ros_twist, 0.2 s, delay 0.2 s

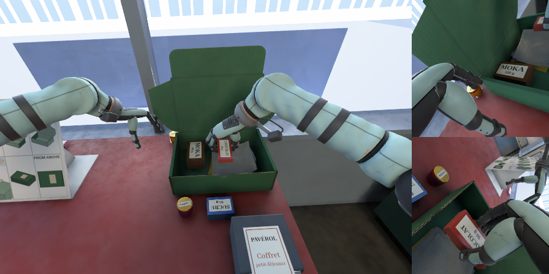R 605 30 931, 23 4 -97, -17 99 0, 35, tips 14 11 105, 18 59 106, 4 59 105. L 618 250 947, -7 -25 -97, -92 40 -4, 72, tips 13 3 104, 17 -80 107, 3 -82 105. Base. Head 8 24. Camera 218 14 1276, 77 13 -62, 13 -99 -3

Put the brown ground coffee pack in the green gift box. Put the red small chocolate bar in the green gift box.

right_twist: {linear: {x: 0.027, y: 0.009, z: -0.031}, angular: {x: 0.00, y: 0.00, z: 0.00}}
right_gripper: {position: 0.021}
right_thumb: {thumb_x: 0.000, thumb_y: 0.000, thumb_z: 0.000}
right_index: {index_x: 0.000, index_y: 0.000, index_z: 0.000}
right_middle: {middle_x: 0.000, middle_y: 0.000, middle_z: 0.000}
left_twist: {linear: {x: 0.013, y: 0.062, z: -0.010}, angular: {x: -0.35, y: 0.08, z: 0.53}}
left_gripper: {position: 0.072}
left_thumb: {thumb_x: 0.000, thumb_y: 0.000, thumb_z: 0.000}
left_index: {index_x: 0.000, index_y: 0.000, index_z: 0.000}
left_middle: {middle_x: 0.000, middle_y: 0.000, middle_z: 0.000}
cmd_vel: {linear: {x: 0.000, y: 0.000}, angular: {z: 0.00}}
head: {pan: 0.00, tilt: 0.00}
